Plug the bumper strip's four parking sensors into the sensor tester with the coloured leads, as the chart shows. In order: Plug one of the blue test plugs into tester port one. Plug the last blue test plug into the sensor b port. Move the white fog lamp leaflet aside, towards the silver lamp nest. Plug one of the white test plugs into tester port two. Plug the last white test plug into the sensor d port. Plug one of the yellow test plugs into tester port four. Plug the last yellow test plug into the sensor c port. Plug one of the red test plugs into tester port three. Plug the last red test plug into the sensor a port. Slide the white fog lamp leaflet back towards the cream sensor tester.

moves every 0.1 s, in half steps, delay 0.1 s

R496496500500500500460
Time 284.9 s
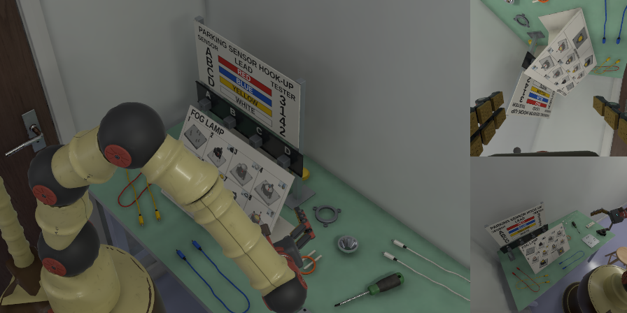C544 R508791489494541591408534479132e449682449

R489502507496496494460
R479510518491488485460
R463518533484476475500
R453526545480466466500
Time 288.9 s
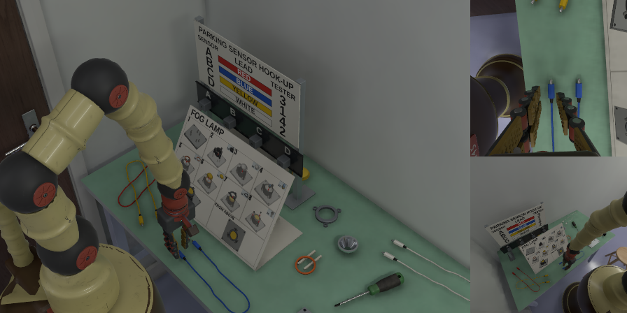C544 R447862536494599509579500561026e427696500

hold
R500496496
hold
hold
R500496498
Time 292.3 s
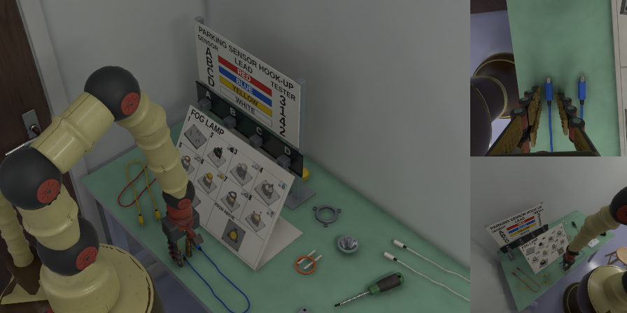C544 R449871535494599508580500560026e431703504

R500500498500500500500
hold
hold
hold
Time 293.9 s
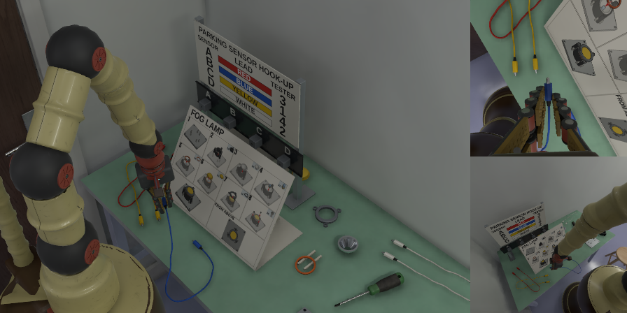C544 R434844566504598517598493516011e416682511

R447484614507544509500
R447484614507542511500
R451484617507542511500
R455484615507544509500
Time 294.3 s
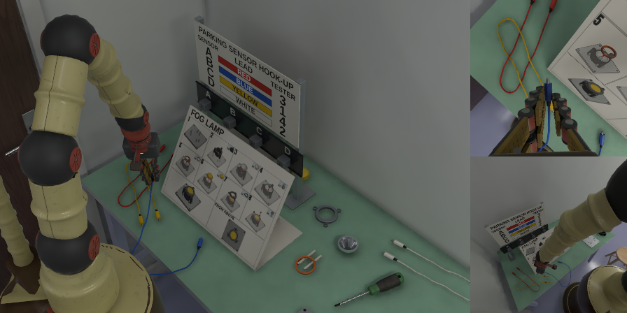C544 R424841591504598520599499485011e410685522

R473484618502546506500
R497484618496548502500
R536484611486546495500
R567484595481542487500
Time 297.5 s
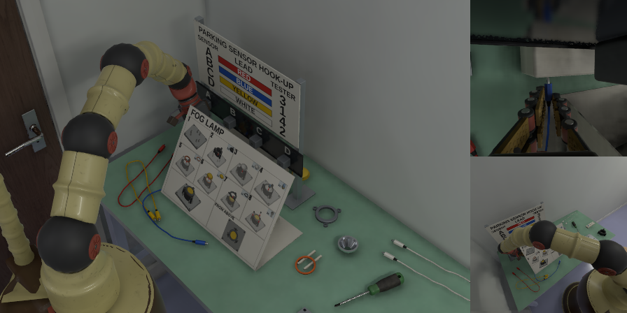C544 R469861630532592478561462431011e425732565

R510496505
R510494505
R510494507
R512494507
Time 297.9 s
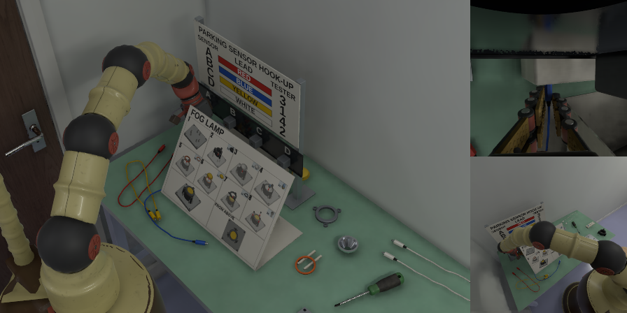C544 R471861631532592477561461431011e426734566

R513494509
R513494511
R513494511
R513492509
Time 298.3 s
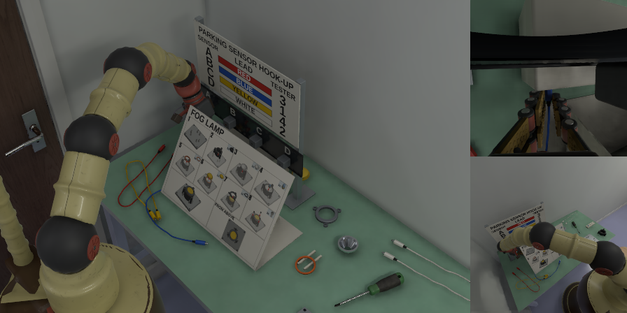C544 R472861632532592476561461431011e427736567

R515492511
R519492513
R500498498500500500500
R500496498504498498500
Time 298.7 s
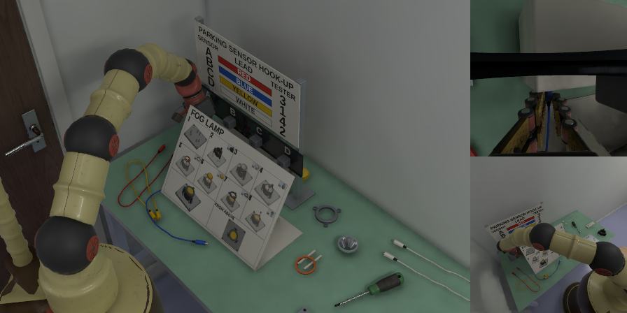C544 R472861632531592475561461431011e427737567

hold
R502496498502500498500
hold
hold
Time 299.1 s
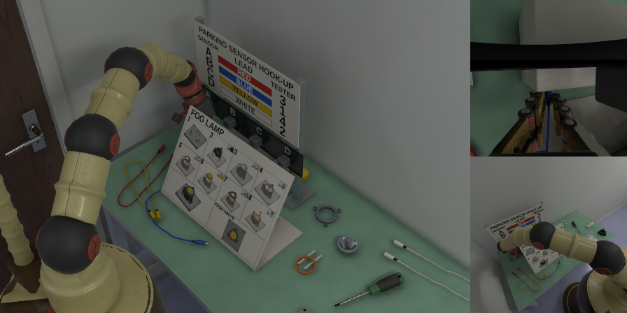C544 R472861632532592477561461431011e427735566

R502494498
R502494496502498498500
R500494496
R498494496502500498500
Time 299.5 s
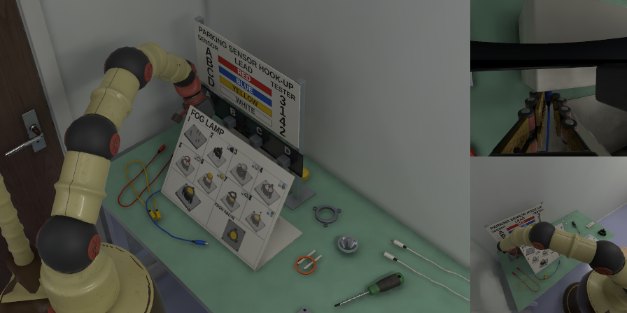C544 R472861632532592477561461431011e427735566

hold
hold
R500492496500500500515
hold
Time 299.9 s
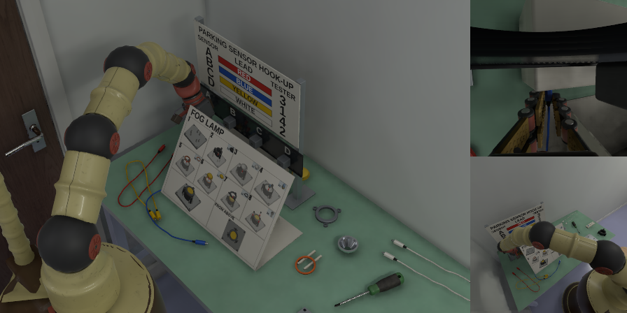C544 R472861632533592478561461431011e426734566

hold
hold
hold
hold
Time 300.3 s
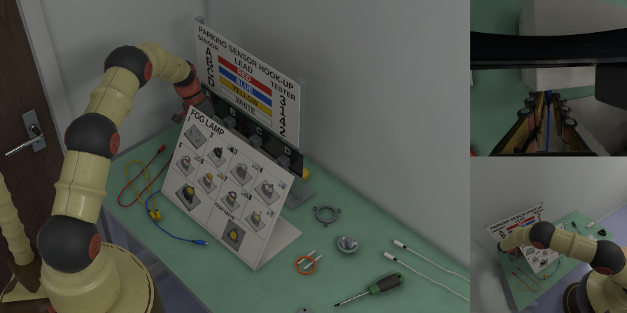C544 R472861632532592477561462431015e426734566

hold
hold
R496494498
R486474499
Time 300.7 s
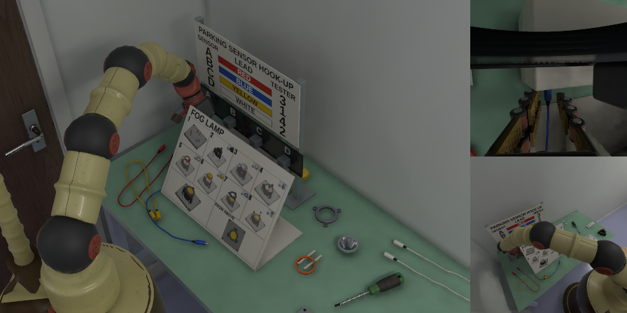C544 R472861632532592477561461431027e426734566

R474448504
R457420515502498498500
R442406522504500498500
R430400519512502501500
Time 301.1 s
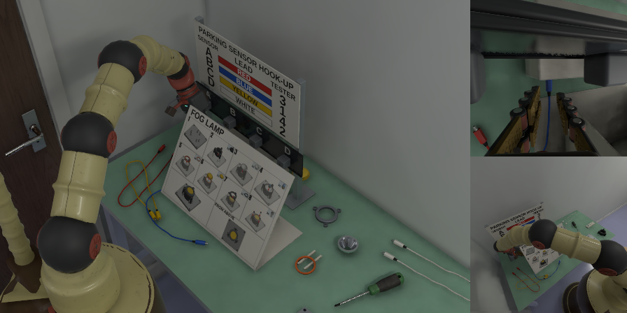C544 R467852634533592478561462431027e423728564

R421404504520506504500
R419418478529512510500
R419432458537518515500
R420446438543520521500
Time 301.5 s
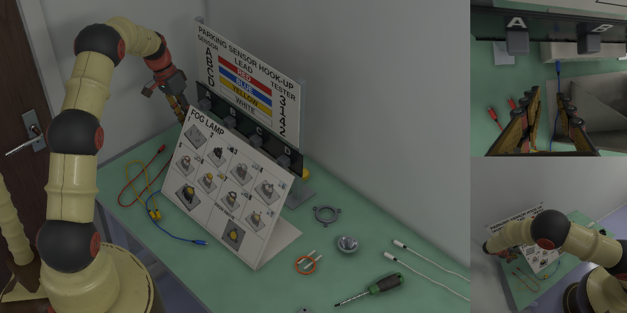C544 R449832634529595493558477422027e413704549

R421456428546524526500
R432468413542528527500
R452480394536532527500
R481494380524534524500
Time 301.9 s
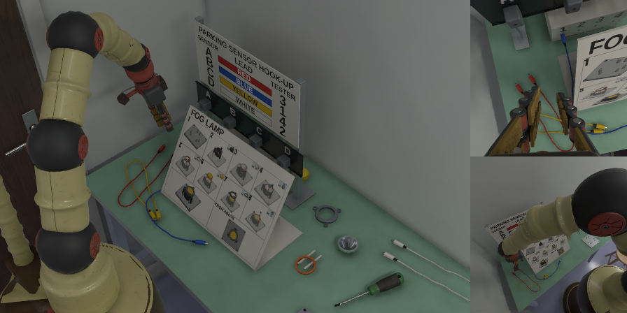C544 R434824621517597518546508412027e410688530

R511510377513534519500
R535524378501532512500
R547532381491532507500
R553534386488532505500
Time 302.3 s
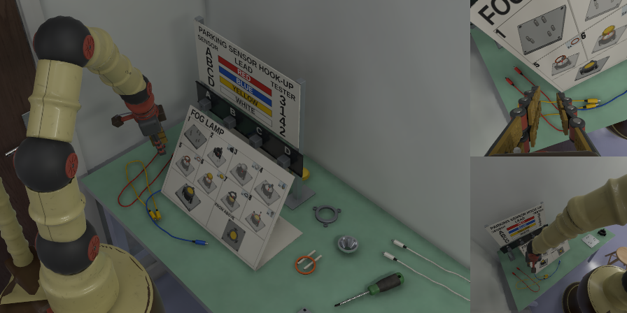C544 R435826596510596527522524406027e411680512

R555534386490530503500
R555536384490530503500
R555538384488530501500
R550550391486528501500
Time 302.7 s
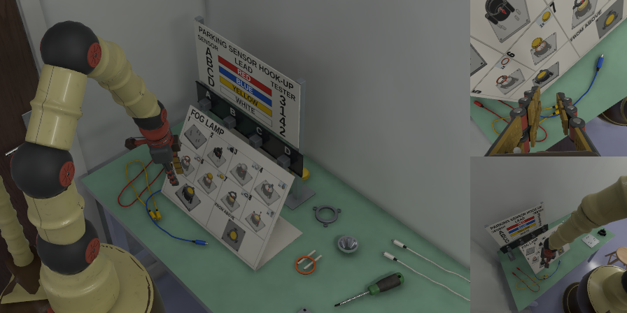C544 R447835570511598517497517402027e417680505

R545568403486524501500
R536586418484520501500
R526596442482514501500
R515588463486508501500
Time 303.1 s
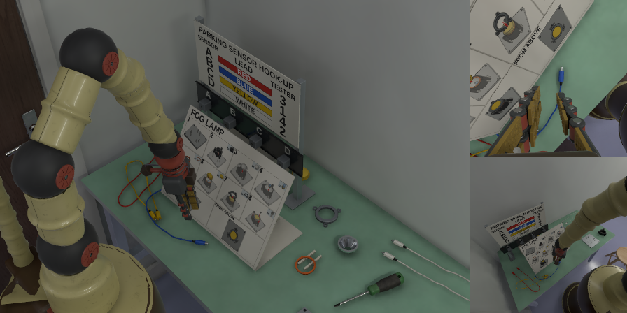C544 R456850551511599505481507402027e427689512

R507566481490504501500
R503538490
R500514496498500498500
hold
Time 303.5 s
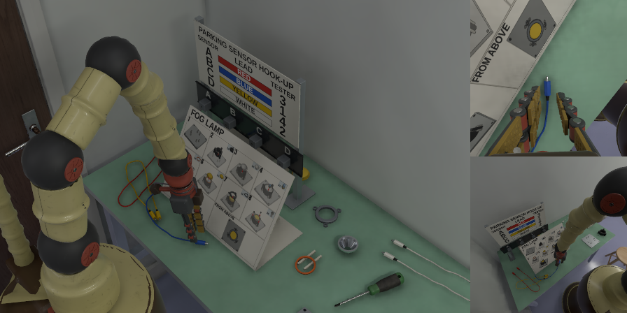C544 R457863548510600498478500402027e431697518

hold
hold
hold
hold
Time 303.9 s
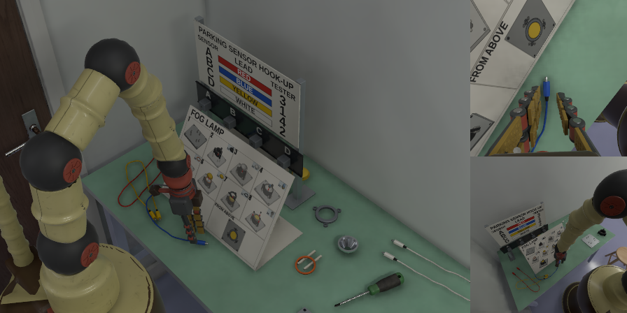C544 R457863548511599498478500402027e430697518

R500498498
hold
R498498498
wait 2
R500510500500502500500
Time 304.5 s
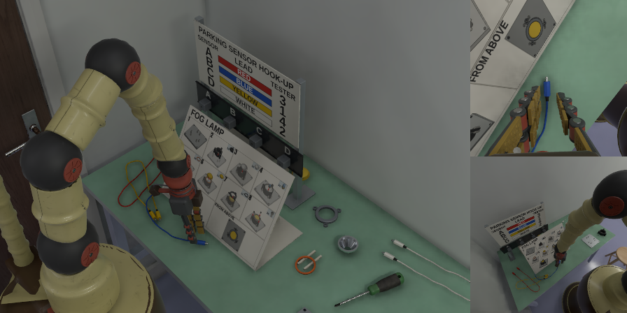C544 R457863548511599498478500402027e430697518

R500522502500504502500
R498528502500504502500
R500522500
R498518496
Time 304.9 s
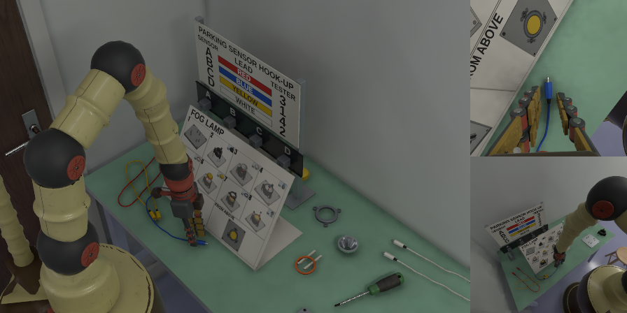C544 R457869549509600497476500403027e432702521

R498512496
R500506498
Re512502527
Re512502527
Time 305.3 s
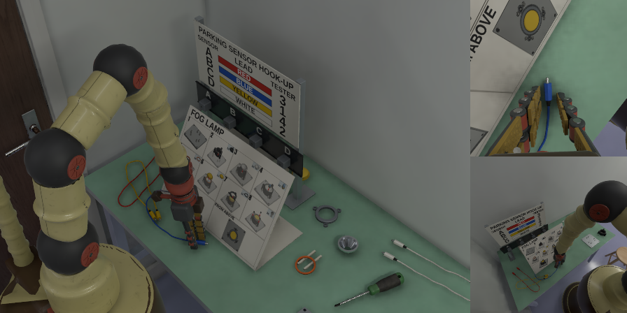C544 R457871549510600498476500403026e433703522

hold
R498502496
R498502494498500500474
hold
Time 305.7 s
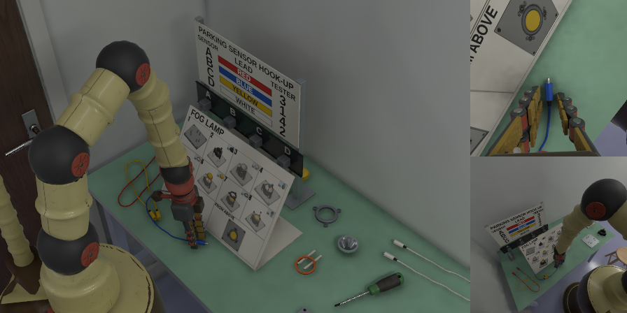C544 R457871549510600498476501403026e434702524

hold
hold
hold
hold
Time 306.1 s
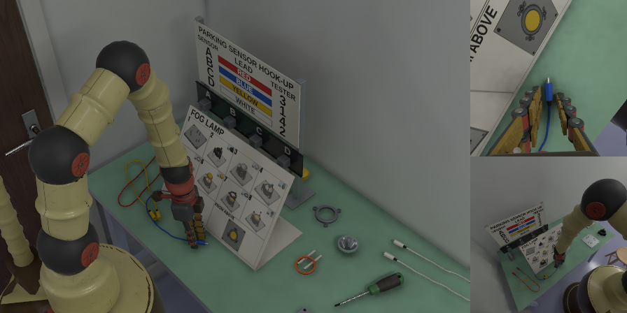C544 R457871549510600498476500403022e434702524

hold
hold
hold
hold
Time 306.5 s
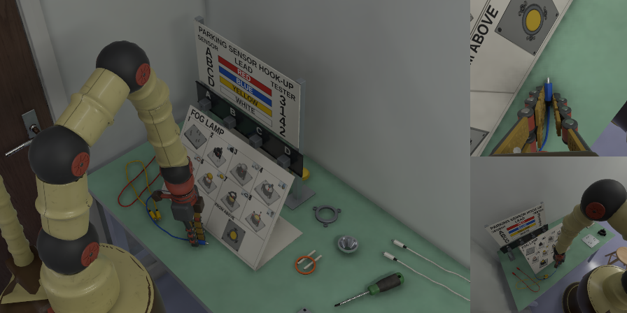C544 R457871549510600498476500403012e434703524

hold
hold
R494476498502498498500
R488448503504496498500
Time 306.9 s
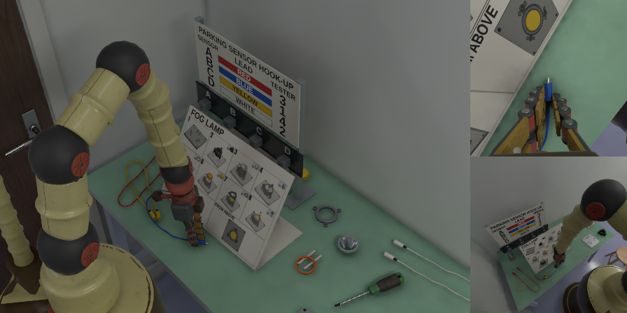C544 R457871549510600498476500403011e434703524

R483416515506492496500
R478400524506488496500
R471394542508484499500
R466398558508480501500
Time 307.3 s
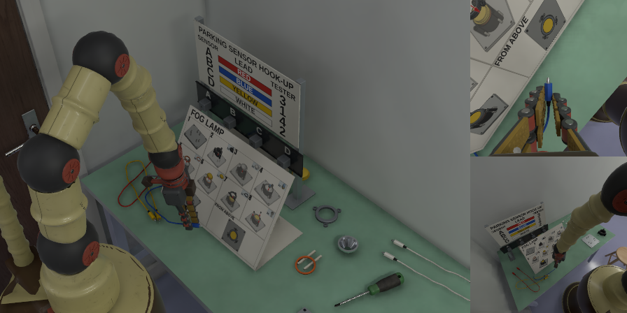C544 R453853553513599504483506402011e426691515

R460414575506474500500
R457430589506470500500
R452450601506468500500
R452464609506466502500
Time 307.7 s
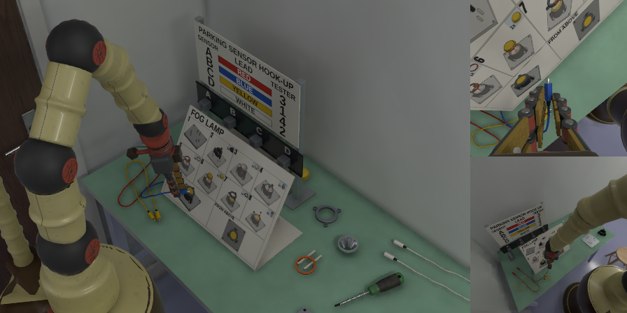C544 R445837570512599511502510401011e417681510

R451472613506466502500
R452474611506466500500
R452474611506466498500
R455472613504464498500
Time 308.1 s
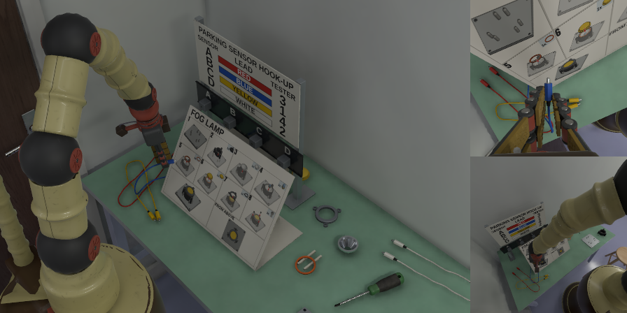C544 R433831597509598516529513405011e412682520

R471472614498464496500
R493474616491466491500
R526478608479470484500
R557480599470474478500
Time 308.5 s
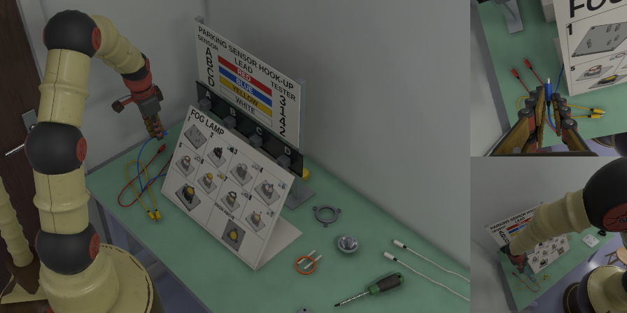C544 R432826621512599510552503414011e411690534

R582482578462480475500
R598486558458484473500
R610498532458488473500
R612510510460490475500
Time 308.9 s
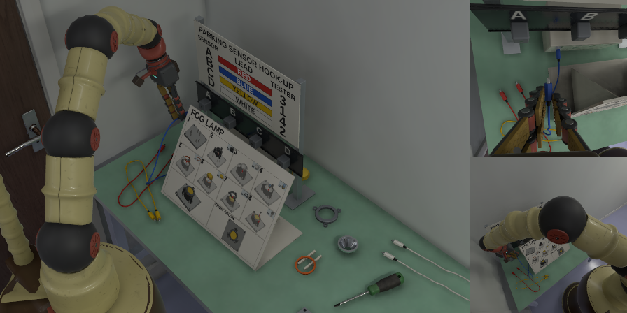C544 R449824634526596486560473424011e414703550

R596530475473494482500
R570542447
R546540443
R529528460
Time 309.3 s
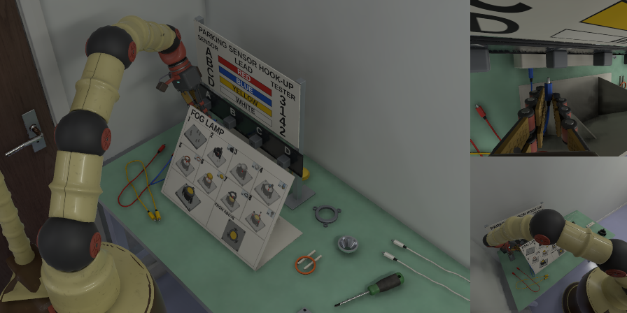C544 R467831629536589472559456432011e420716559

R513518481
hold
hold
hold
